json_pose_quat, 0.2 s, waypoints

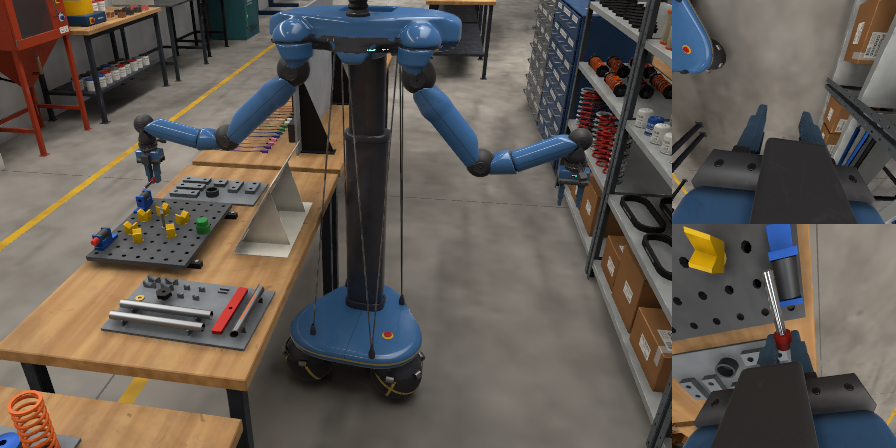R 169 -785 123, 0 0 -100, 9 -100 0, 21. L 37 745 148, 0 1 -100, 0 100 1, 47. Base. Camera 1928 480 1028, -84 -25 -48, -28 96 -2
{"right": {"position": [0.169, -0.785, 0.123], "rotation": [0.002, -0.999, -0.046, 0.001], "gripper": 0.021}, "left": {"position": [0.037, 0.745, 0.148], "rotation": [0.001, -0.002, -1.000, -0.007], "gripper": 0.047}, "base": [0.000, 0.000, 0.000]}

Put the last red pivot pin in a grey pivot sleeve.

{"right": {"position": [0.131, -0.796, 0.103], "rotation": [0.000, -0.999, -0.033, 0.001], "gripper": 0.011}, "left": {"position": [0.037, 0.746, 0.148], "rotation": [0.001, -0.002, -1.000, -0.001]}}
